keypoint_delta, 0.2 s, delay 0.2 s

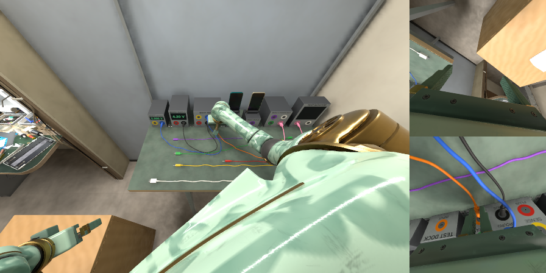R 73 611 573, 0 91 41, -100 0 -1, 10. L -398 517 30, -19 91 36, -88 1 -48, 110. Base. Head -40 51. Camera 661, 0 78 63, 100 0 0

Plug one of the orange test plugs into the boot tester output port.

R500499509490500500510500501 L500500500 B500500500
